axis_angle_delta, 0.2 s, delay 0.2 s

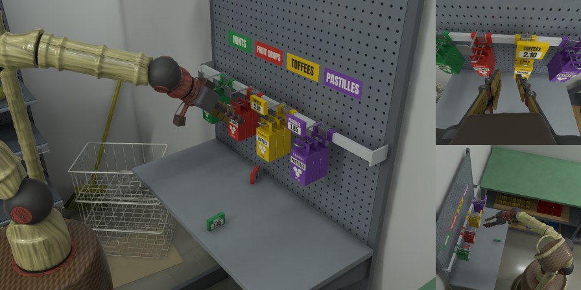R 588 160 339, 56 49 -66, 67 -74 2, 35. Base. Camera 604 -994 924, -4 86 -51, 100 3 -4

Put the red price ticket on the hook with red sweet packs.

position: -1.0 3.8 -9.9; rotation: 0.15 -0.18 0.97 7.4; gripper: 2.7
base: 0.0 0.0 0.0
